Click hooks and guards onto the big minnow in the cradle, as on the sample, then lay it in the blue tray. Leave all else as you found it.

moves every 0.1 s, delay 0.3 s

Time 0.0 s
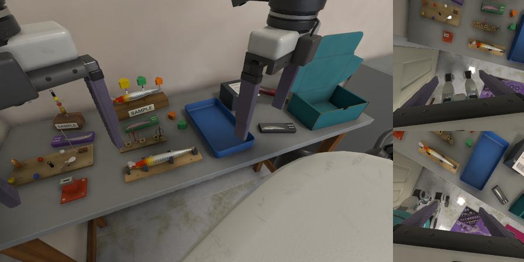C542 R533563324500600500573500569128e605509308 L455557290500600500573500569128e410500230

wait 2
R499500502499500501500
R496501505498499503500
R494501508497499506500
R492502511497499508500
R489503514496498510500e502525510
R486505517495496511500e499529514
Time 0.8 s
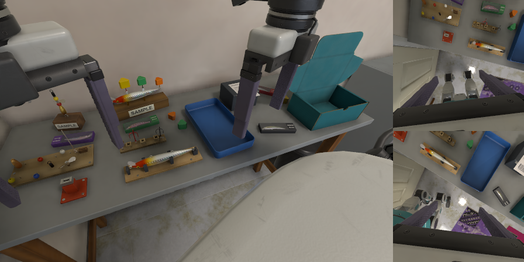C542 R532563325498600499572502569128e605510309 L455557290500600500573500569128e410500230

R483507519494495512500e496531516
R479509521494494512500e491534520
R474511521494493512500e486536523
R470514521494491512500e480536524
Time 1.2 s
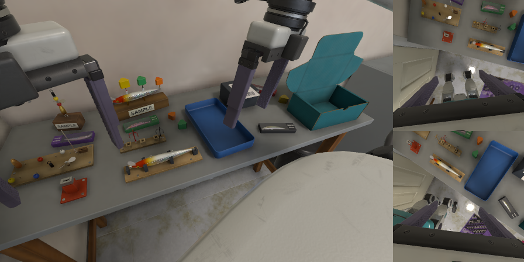C542 R527564331484598492568518571128e606521313 L455557290500600500573500569128e410500230

R465517520495489511500e474534525 Le500500500
R459518517496487510500e467528527
R454518515498486508500e460524527
R451519511499484506500e455518526
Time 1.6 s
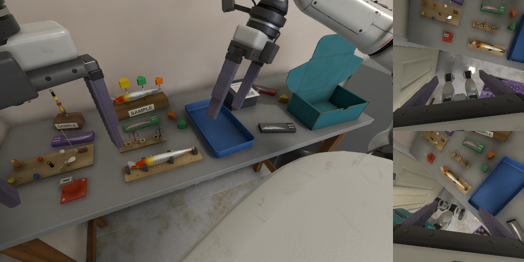C542 R517569340467592479555537575128e600536323 L455557290500600500573500569128e410500230

R448518508501483504500e451509524
R447516505504482502500e448503521
R448514503506482500500e444497518
R451511502509482499500e445490514
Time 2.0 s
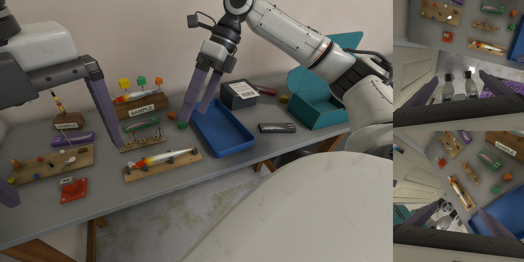C542 R494578347463586465529547584128e583547335 L455557290500600500573500569128e410500230

R455507502511482498500e449483509
R459504503512483496500e449477505
R464501506513485495500e453476501
R469498508515486495500e457475497
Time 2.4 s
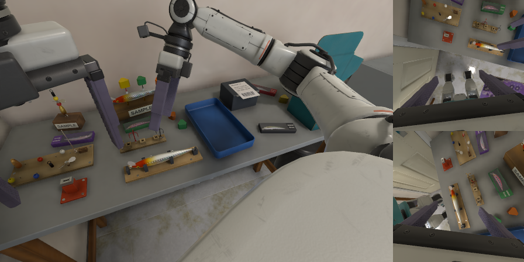C542 R473584348475590464504538592128e558546343 L455557290500600500573500569128e410500230

R475495509515488495500e462474495
R479492510514490495500e470474492
R483490511513491495500e473478491
R487489510511493496500e478482492
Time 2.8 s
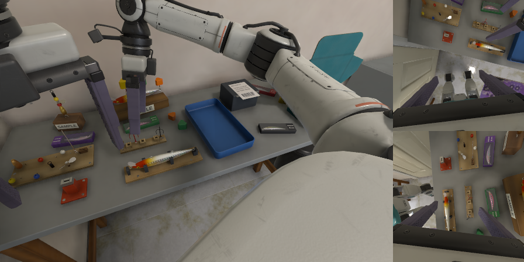C542 R459584350488596476486523596128e537536343 L455557290500600500573500569128e410500230

R490490508509495497500e484485493
R494493506507496498500e489489495
R496496504504498499500e494494497
R498498502
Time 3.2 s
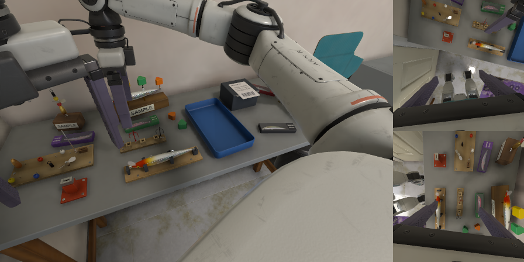C542 R451580355498600495473504596128e524526340 L455557290500600500573500569128e410500230

hold
R500500500500500500500
hold
R500501500500500500460
R500509500500500500460
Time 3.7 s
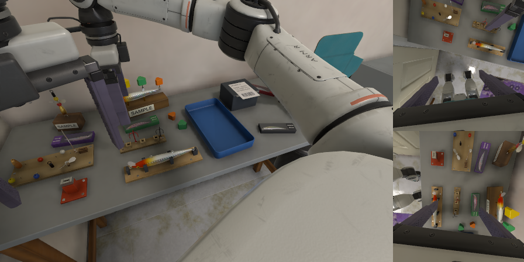C542 R449578356500600500471500596128e521523338 L455557290500600500573500569128e410500230

R500520500500500500460
R501529500500500500460
R501535500500500500460
R500530500500500500460
R500521500500500500460
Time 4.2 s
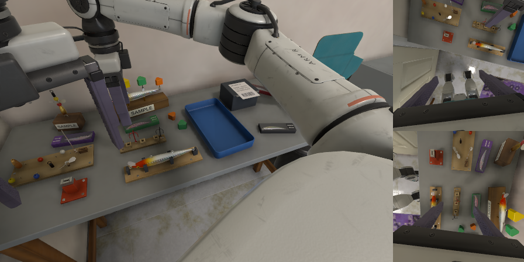C542 R449584356500600500470500596088e522525339 L455557290500600500573500569128e410500230

R500511500
hold
hold
hold
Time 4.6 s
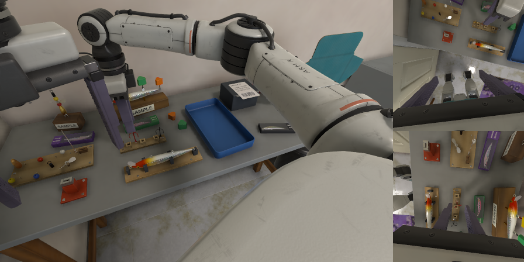C542 R450595356500600500471500596040e523532340 L455557290500600500573500569128e410500230

hold
R500506500
R500513501500501500500e501502500
R500518501
R500518501
R500516500
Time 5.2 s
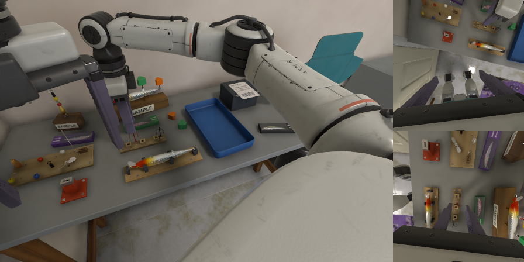C542 R449596356500600500471500596040e523533340 L455557290500600500573500569128e410500230

R500512500
R500506500
R500502500
hold
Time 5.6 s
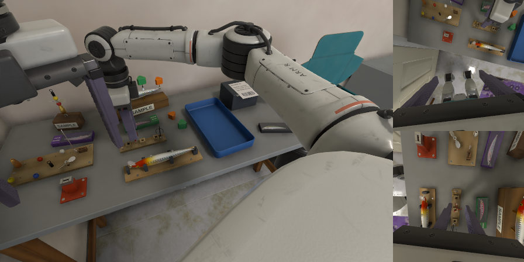C542 R450603357500600500471500596040e523535340 L455556290500600500573500569128e410500230

hold
R500500500500500500460
hold
hold
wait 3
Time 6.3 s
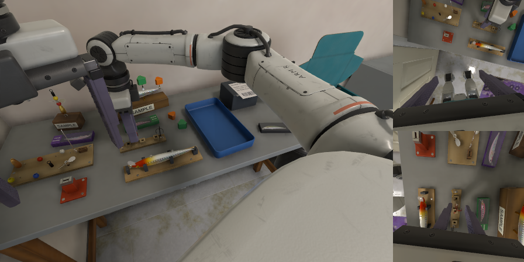C542 R450605357500600500471500596040e523535340 L455556290500600500573500569128e410500230

hold
hold
R500491500
R500480500
R503469496
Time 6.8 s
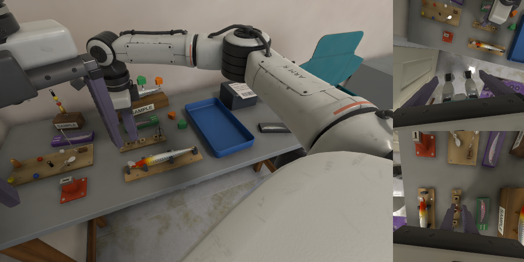C542 R450605357500600500471500596022e523535340 L455556290500600500573500569128e410500230

R507465491500499500500
R515469481500497500500e518483503
R523479471499497499500
R528488466499497499500
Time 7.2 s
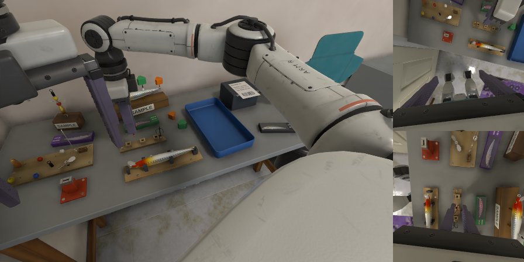C542 R450597356500600500471500596022e524532340 L455556290500600500573500569128e410500230

R528494466499497499500
R524501470499497500500
R519506475499498500500
R512510484
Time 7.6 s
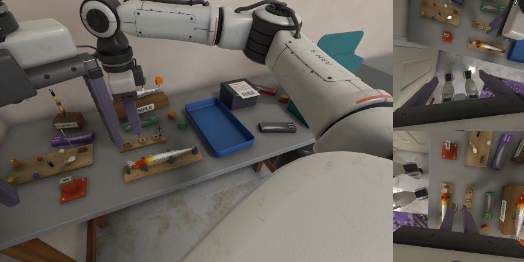C542 R460587343500600501467499594022e534527342 L455556290500600500573500569128e410500230

R506511493
R502508498
hold
hold
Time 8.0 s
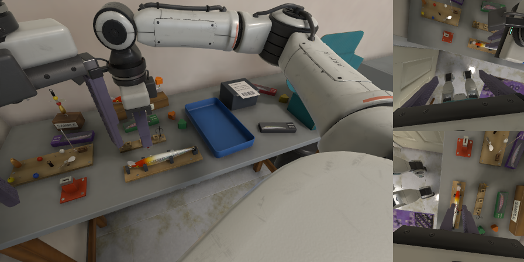C542 R467589334500600500464500593022e541528343 L455556290500600500573500569128e410500230

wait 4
R500504500500500499500
R499509500e496500500
R499509500501500499500
R500506500
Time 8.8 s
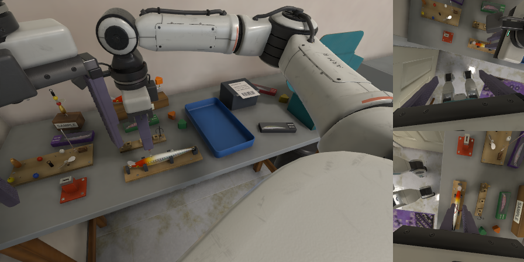C542 R467591334500600500465500594022e542529343 L455556290500600500573500569128e410500230

R501506500
R500506500
R500507500
R500510500
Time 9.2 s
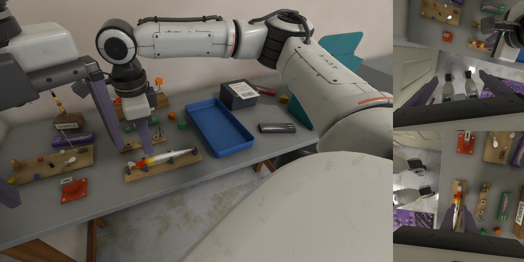C542 R467595334501600501464500593022e541530343 L455557290500600500573500569128e410500230

R500513500
R500515500
hold
hold
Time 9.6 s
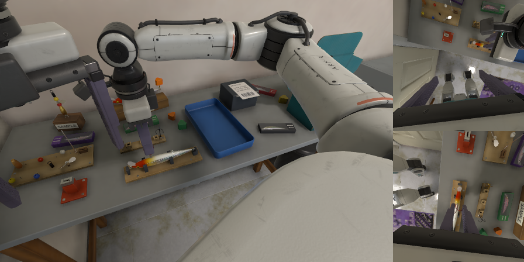C542 R467596334501600501465499593022e541531344 L455557290500600500573500569128e410500231

hold
R500509500
R500504500
R500501500
R500498500
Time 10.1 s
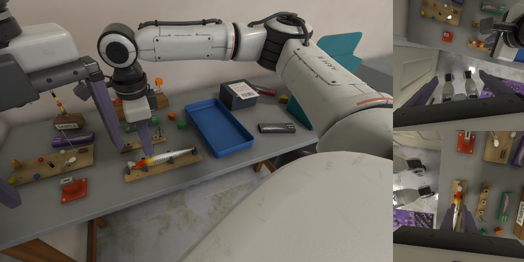C542 R467596334501600501465499594022e540531344 L455557290500600500573500569128e410501231

R500497500
hold
hold
hold
